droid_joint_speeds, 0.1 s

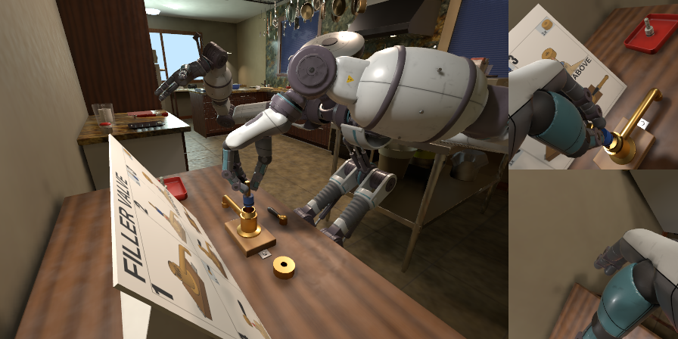R joints 105 53 -29 123 58 -95 139, 751 -229 333, 62 69 -36, 54 -72 -44, 119, tips 21 -14 152, 30 130 154, 6 130 155. L joints 148 75 -95 115 91 -67 18, 691 341 149, -1 0 -100, -91 41 1, 0, tips 22 -48 153, 34 -66 154, 9 -69 155. Torso joints 272. Camera 886 757 375, -41 -82 -39, -89 45 -1

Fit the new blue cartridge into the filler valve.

[0.02, -0.01, -0.01, 0.02, 0.00, -0.02, 0.02, 0.00, 0.000, 0.000, 0.000, 0.000, 0.000, 0.000, 0.000, 0.000, 0.000, -0.01, 0.04, 0.00, 0.02, 0.00, 0.02, -0.02, 1.00, 0.000, 0.000, 0.000, 0.000, 0.000, 0.000, 0.000, 0.000, 0.000, 0.001]
